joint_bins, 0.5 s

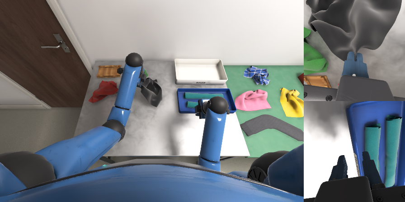R joints 10 -9 129 4 -100 -100, 428 -262 93, 34 1 -94, 94 2 34, 31. L joints -16 26 91 -3 -109 -93, 589 78 125, 16 0 -99, -94 31 -15, 3. Torso joints 726. Base. Head 0 60. Camera 96 0 785, 50 0 -87, 0 -100 0

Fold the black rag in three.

128 128 128 128 128 128 83 146 108 170 126 126 144 0 128 128 128 128 128 128
